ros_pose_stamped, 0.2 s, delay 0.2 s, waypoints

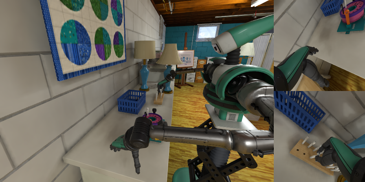R 417 -430 107, 0 0 -100, 100 1 0, 1, tips 15 35 124, 16 57 126, 6 44 69, -10 40 60, -21 40 54. L 445 456 136, 0 1 -100, -77 63 1, 96, tips 15 17 120, 21 -111 122, 4 -112 123, -12 -112 118, -28 -109 99. Base. Camera 303 800 548, 28 -90 -34, -96 -29 -1
right_pose: {position: {x: 0.4172, y: -0.4299, z: 0.1073}, orientation: {x: 0.705, y: 0.709, z: -0.002, w: 0.001}}
right_gripper: {position: 0.0006}
right_thumb: {thumb_x: 0.0149, thumb_y: 0.0347, thumb_z: 0.1242}
right_index: {index_x: 0.0159, index_y: 0.0566, index_z: 0.1257}
right_middle: {middle_x: 0.0064, middle_y: 0.0441, middle_z: 0.0687}
right_ring: {ring_x: -0.0099, ring_y: 0.0400, ring_z: 0.0603}
right_little: {little_x: -0.0210, little_y: 0.0399, little_z: 0.0542}
left_pose: {position: {x: 0.4452, y: 0.4556, z: 0.1361}, orientation: {x: -0.427, y: 0.904, z: 0.005, w: 0.003}}
left_gripper: {position: 0.0960}
left_thumb: {thumb_x: 0.0146, thumb_y: 0.0171, thumb_z: 0.1204}
left_index: {index_x: 0.0208, index_y: -0.1109, index_z: 0.1219}
left_middle: {middle_x: 0.0036, middle_y: -0.1115, middle_z: 0.1230}
left_ring: {ring_x: -0.0125, ring_y: -0.1120, ring_z: 0.1185}
left_little: {little_x: -0.0284, little_y: -0.1090, little_z: 0.0987}
base: {forward: 0.0000, left: 0.0000, turn_left: 0.000}

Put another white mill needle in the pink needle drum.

right_pose: {position: {x: 0.4177, y: -0.4291, z: 0.1324}, orientation: {x: 0.705, y: 0.709, z: -0.002, w: 0.001}}
right_gripper: {position: 0.0000}
right_thumb: {thumb_x: 0.0167, thumb_y: 0.0470, thumb_z: 0.1202}
right_index: {index_x: 0.0179, index_y: 0.0428, index_z: 0.1208}
right_middle: {middle_x: 0.0065, middle_y: 0.0442, middle_z: 0.0643}
right_ring: {ring_x: -0.0099, ring_y: 0.0410, ring_z: 0.0573}
right_little: {little_x: -0.0214, little_y: 0.0408, little_z: 0.0511}
left_pose: {position: {x: 0.4451, y: 0.4555, z: 0.1361}, orientation: {x: -0.427, y: 0.904, z: 0.006, w: 0.002}}
left_thumb: {thumb_x: 0.0147, thumb_y: 0.0174, thumb_z: 0.1204}
left_middle: {middle_x: 0.0041, middle_y: -0.1117, middle_z: 0.1222}
left_ring: {ring_x: -0.0125, ring_y: -0.1118, ring_z: 0.1185}
left_little: {little_x: -0.0283, little_y: -0.1089, little_z: 0.0988}
base: {forward: 0.0002, left: -0.0001, turn_left: -0.001}
